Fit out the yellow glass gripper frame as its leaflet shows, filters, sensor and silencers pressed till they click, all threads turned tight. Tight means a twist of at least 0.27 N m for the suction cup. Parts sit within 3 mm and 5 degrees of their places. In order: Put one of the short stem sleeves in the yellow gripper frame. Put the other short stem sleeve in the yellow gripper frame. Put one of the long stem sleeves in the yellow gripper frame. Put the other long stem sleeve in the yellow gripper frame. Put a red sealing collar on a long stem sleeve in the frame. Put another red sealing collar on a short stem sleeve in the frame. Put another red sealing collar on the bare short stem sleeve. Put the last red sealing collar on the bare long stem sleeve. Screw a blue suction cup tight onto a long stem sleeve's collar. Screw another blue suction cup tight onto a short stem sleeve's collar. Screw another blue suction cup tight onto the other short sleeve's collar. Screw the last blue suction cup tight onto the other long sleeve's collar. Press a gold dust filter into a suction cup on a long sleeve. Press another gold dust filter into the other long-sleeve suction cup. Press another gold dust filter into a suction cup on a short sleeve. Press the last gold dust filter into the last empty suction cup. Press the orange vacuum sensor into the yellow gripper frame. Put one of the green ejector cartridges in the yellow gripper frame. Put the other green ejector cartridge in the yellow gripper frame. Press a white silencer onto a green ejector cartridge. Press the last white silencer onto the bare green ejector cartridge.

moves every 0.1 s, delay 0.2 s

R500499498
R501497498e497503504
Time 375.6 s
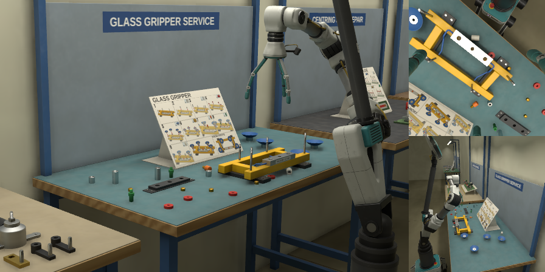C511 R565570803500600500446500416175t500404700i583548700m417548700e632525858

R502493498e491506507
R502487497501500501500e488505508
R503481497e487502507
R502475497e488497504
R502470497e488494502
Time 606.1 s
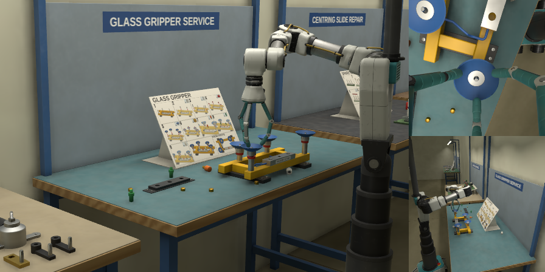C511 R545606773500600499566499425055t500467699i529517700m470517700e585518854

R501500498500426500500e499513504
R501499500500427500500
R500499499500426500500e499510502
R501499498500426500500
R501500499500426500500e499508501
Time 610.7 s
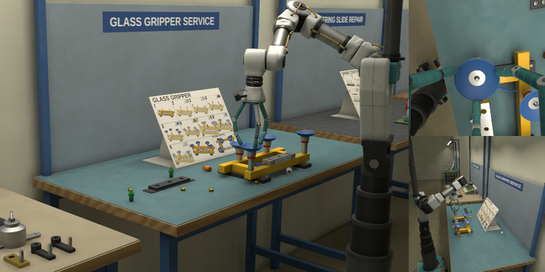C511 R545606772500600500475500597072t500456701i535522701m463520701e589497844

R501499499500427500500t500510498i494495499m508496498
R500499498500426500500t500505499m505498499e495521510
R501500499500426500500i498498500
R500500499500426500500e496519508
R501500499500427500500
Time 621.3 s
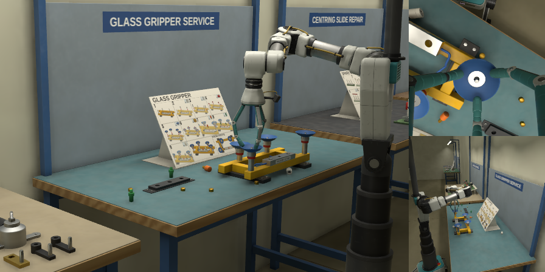C511 R544608772500600500427500432049t500469699i528515699m474517699e584520853

R502506499500555500500i506509502e501495499
R502507498500554499500t500489502i507510502m488502502e501493498
R502507499500554499500t500488502
R503507499500555499500i508511502m487502502
R502507498500555500500t500487502i508512502
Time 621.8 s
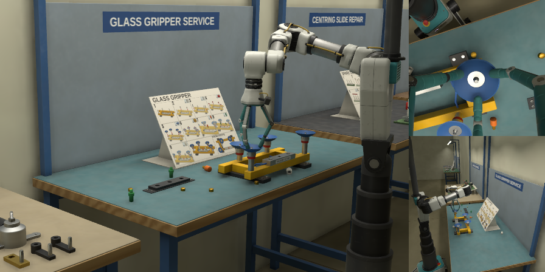C511 R544608773500600500400500505048t500469699i527514699m474516699e584517853

R502507498500555500500m485502503e501494498
R502508498500555500500t500486502i509512502e501492497
R502508499500555499500m485503502e501493497
R502508498500555499500i509512502e501493497
R502509498500555499500t500485502i510512502m484502502e501493497
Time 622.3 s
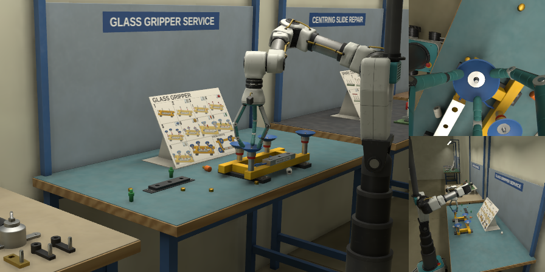C511 R544608773499600500433500574049t500469699i527515699m474517699e585513852

R502509498500545499500i511512502m484502502
R501508498500529499500t500484502i510513502m484503502
hold
Rt500483502i509514502m482502502
R501509498m482502502
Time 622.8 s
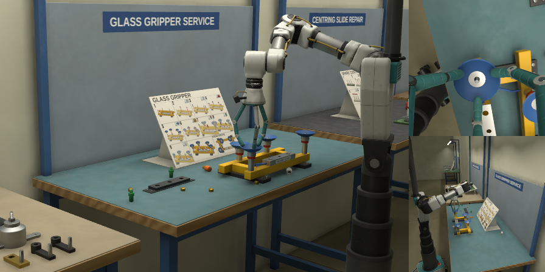C511 R544608773500600499487501599050t500469699i529515699m474517699e586509850

Ri510514502m481501502
R501507498t500482502i510515502
R501498498m480501502
R502489496501500500500
R505485492501488501500t500483501m482503501
R509484488501475503500t500498500i507504500m494504500
R511487486501465503500t500510499i496492499m510501499
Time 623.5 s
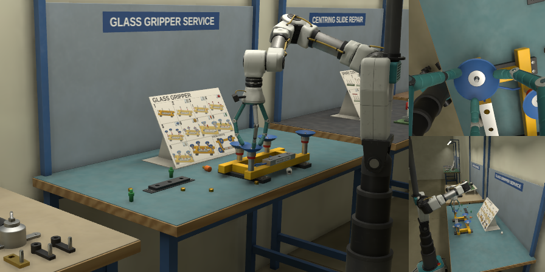C511 R545607772500600500489500599070t500457701i532524701m462515701e586508850

R511491486502461503500t500512499i494489499m513500499e499499497
R510495486502460503500i494491499m511499499e498500495
R510496486503459503500
R509496486503459503500
R509497487503459503500
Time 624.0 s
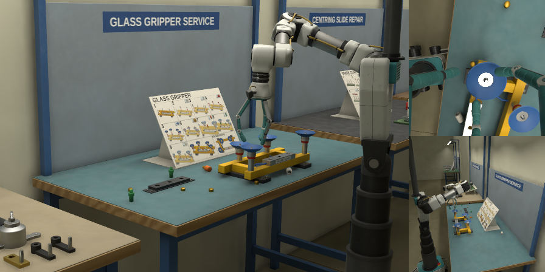C511 R548602767496600501444497583063t500463700i533519700m466519700e586507848

R508498488504459503500
R508498488504459503500
R509499488505459503500e497501494
R509501488505460503500e497500493
R508503488506460503500
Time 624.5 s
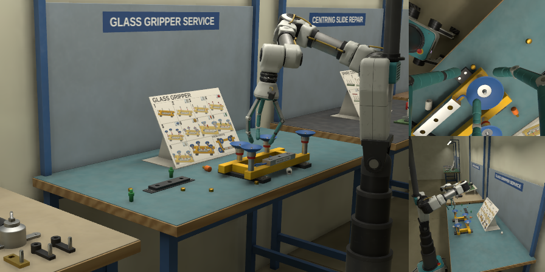C511 R551601762490599502407490535061t500463700i532518700m468518700e584508846

R508505488506460502500
R507508489507460502500
R507511491507460502500
R506514492508459503500
R505517493508461502500
